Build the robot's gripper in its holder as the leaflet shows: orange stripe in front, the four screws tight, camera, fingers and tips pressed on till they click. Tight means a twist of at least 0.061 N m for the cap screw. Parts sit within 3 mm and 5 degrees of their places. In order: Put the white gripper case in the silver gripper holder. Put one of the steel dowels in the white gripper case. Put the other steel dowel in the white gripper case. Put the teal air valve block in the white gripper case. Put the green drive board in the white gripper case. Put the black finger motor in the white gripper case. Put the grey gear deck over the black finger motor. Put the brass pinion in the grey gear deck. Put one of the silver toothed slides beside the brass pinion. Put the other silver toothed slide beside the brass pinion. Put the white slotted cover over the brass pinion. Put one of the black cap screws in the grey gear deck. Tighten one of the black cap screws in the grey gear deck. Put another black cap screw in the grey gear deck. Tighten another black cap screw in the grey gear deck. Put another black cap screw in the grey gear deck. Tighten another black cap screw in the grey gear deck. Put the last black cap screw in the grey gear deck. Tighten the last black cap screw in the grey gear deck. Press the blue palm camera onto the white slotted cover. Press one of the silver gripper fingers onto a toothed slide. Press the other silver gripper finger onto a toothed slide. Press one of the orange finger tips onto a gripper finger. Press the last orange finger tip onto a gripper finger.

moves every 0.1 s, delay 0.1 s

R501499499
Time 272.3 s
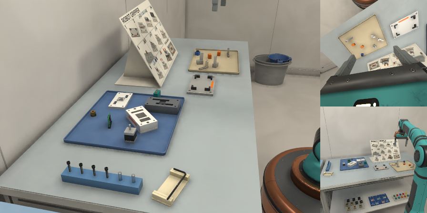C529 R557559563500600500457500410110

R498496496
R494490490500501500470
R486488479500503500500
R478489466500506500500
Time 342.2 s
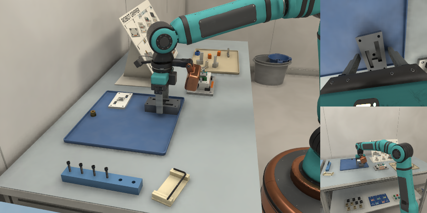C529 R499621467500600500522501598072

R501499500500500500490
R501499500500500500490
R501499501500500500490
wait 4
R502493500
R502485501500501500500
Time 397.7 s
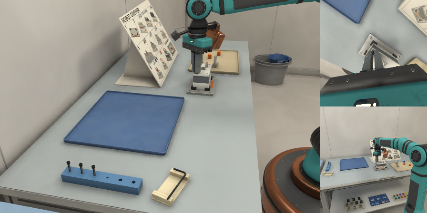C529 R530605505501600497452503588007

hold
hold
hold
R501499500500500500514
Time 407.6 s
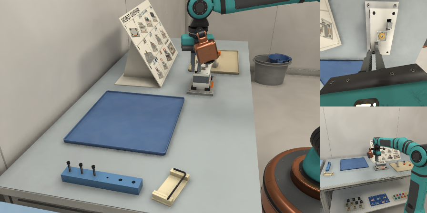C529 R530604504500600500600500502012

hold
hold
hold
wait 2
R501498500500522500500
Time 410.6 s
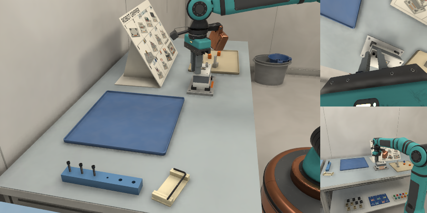C529 R530605504500600500465500594020

R502498501
R501492500
R501486500500496500500
R501485500500477500500
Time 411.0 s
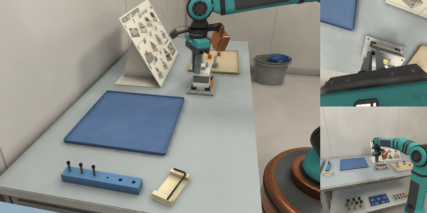C529 R530605505500600500470500595012

R501488500500456500500
R501493500500440500500
R501497500500435500500
R502498500500434501500
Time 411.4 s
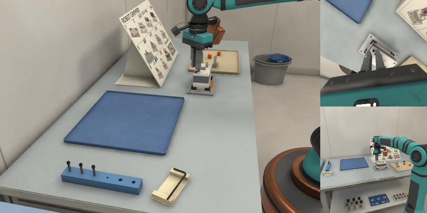C529 R530601504500600500434500575012

R501499500500434501500
R502498500500434501500
R501499500501434500500
R501499500501434501500
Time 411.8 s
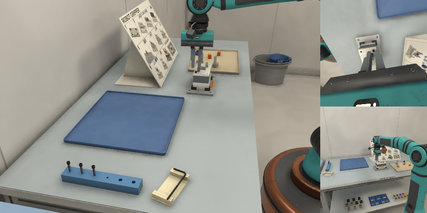C529 R530600504500600499400500504012

R501499500500434501500
R502499501500434501500
R502498501500434500500
R501499500500434500500
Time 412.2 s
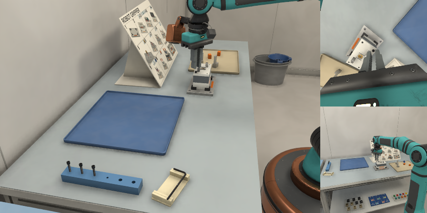C529 R530600504500600500428500431012

R501499500500434500500
R501499500500434500500
R502498500500435501500
R501498500500435500500
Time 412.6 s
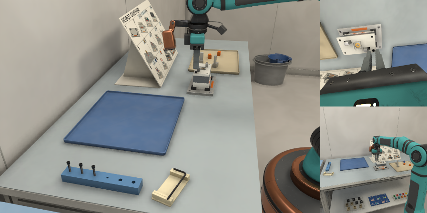C529 R530601504500600500500500400012

R501499500500434500500
R501499501500434500500
R501499501500434500500
R501498501500434500500
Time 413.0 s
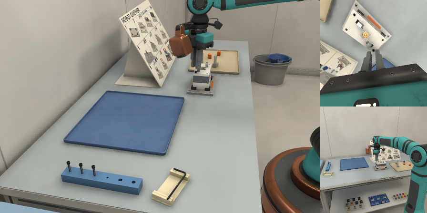C529 R530601504500600500572500431012

R501500500500438500500
R501504500500456500500
R502509500
R501511500
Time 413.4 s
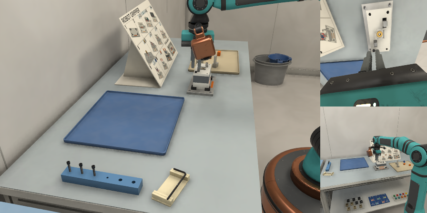C529 R530601504499600500600501492012

R501511500
R501507500
R501503500500500500488
hold
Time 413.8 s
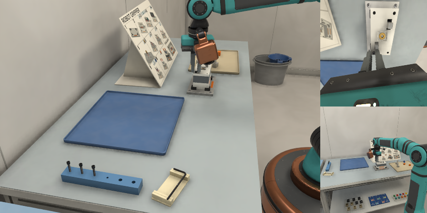C529 R530605504500600500600500502012

hold
hold
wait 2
R501499500500523500500
R501499500499545500500
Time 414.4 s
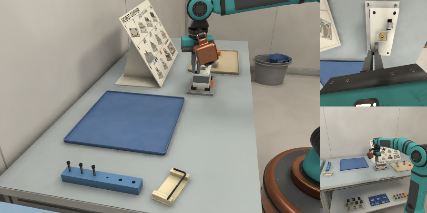C529 R530605504500600500600500503007

R501499500499562500500
R501499500499565500500
R501499500500566500500
R501499500500566500500
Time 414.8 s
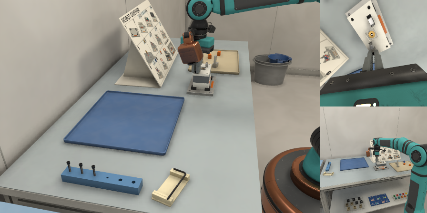C529 R530605504500600500583500444007

R501499500500566500500
R501499500500566500500
R501499500500566500500
R501499500500566500500
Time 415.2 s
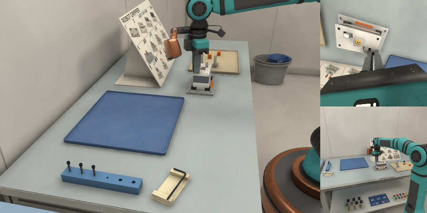C529 R530605504500600499517499401007

R501499500500566500500
R501499500500565500500
R501499500500565500500
R501499500500566500500
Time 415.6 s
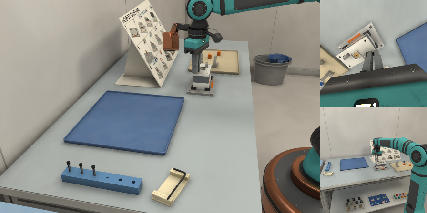C529 R530605504500600499440499420007

R501499500500566500500
R501499500500566500500
R501499500500566499500
R501499500500566499500
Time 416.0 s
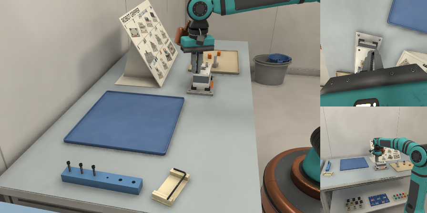C529 R530605504499600500401499487007

R501499500500566499500
R501499500500566500500
R501499500500566500500
R501499500499562500515
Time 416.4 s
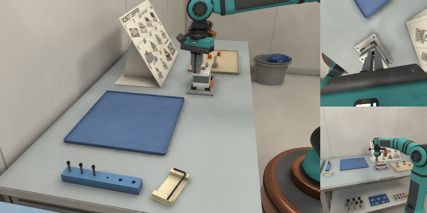C529 R530605504500600500422500563007

R501499500499543500505
R501499500499522500500
R501498500500506500500
R501497500
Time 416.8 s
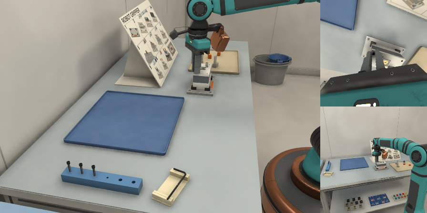C529 R530605504500600500470500595012

R501492500
R502486500500496500500
R502485500500477500500
R501488500500456500500
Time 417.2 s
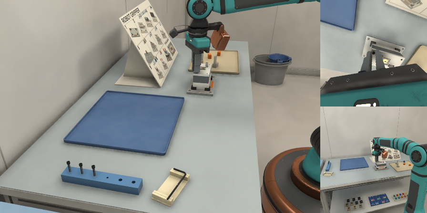C529 R530604504500600500469500595012

R501493500500440500500
R501496500500435500500
R501498500500434501500
R501499500500434501500
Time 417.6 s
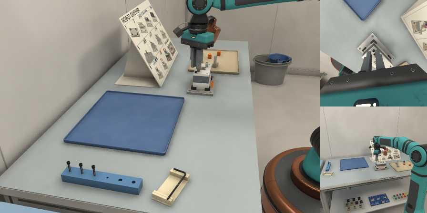C529 R530601504500600500420500560012

R501499501500434501500
R502499501501434500500
R502499501501434500500
R502499500500434501500
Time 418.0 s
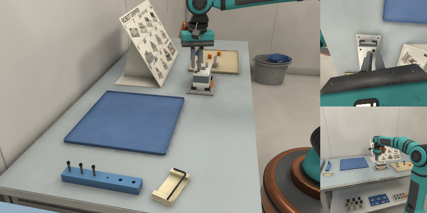C529 R530601505500600500401500484012

R501499500500434501500
R501498500500434501500
R501498500500434500500
R501499500500434500500
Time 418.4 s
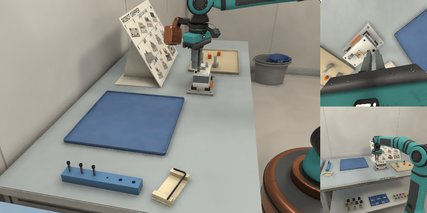C529 R530601504500600500443500418012

R501499500500434500500
R501499500500435500500
R502498500500435500500
R501499500500434500500
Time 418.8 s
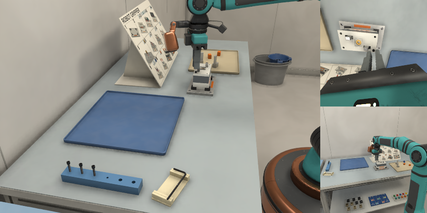C529 R530601504500600500520500402012

R501499500500434500500
R501499501500434500500
R501499501500434500500
R501499501500438500500
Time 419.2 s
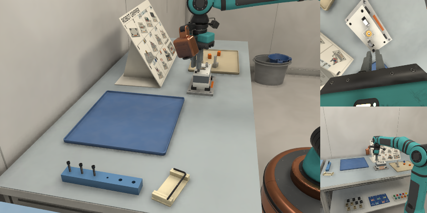C529 R530601504500600500584501447012

R501504500500456500500
R501508500
R501512500
R501511500
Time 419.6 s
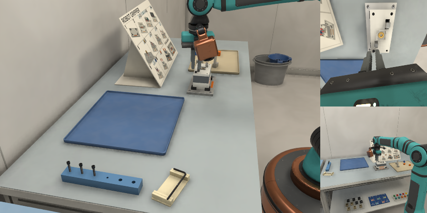C529 R530602504499600500600501502012

R501507500
R502502500500500500488
hold
hold
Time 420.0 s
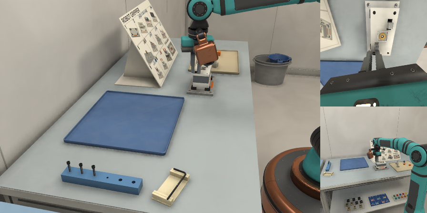C529 R530605504500600500600500502010

R501499500
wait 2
R501499500499523500500
R501499500499545500500
R501499500499562500500
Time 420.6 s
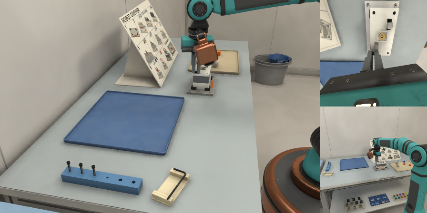C529 R530605504500600500600500498007

R501499500500565500500
R501499500500566500500
R501499500500566500500
R501499500500566500500
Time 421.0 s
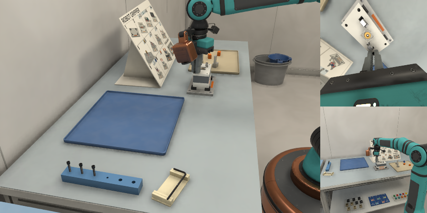C529 R530605504500600500577500436007

R501499500500566500500
R501499500500566500500
R501499500500566500500
R501499500500565500500
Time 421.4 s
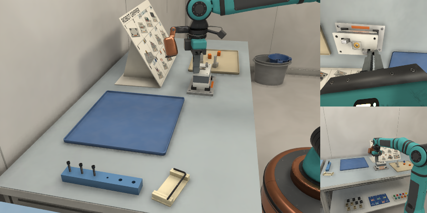C529 R530605504500600499496499400007

R501499500500566500500
R501499500500566500500
R501499500500566500500
R501499500500566500500
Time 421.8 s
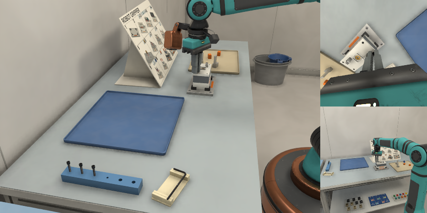C529 R530605504500600499425499433007

R501499500500566500500
R501499500500566500500
R501499500500565499500
R501499500500565499500
